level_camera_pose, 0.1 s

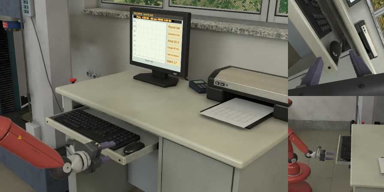R -122 627 1193, 65 11 75, 29 -95 -11, 59. Camera 1355, 0 32 95, 100 -2 0
R470657548565511575529405489059

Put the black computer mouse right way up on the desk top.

R470654548569518570540410484059
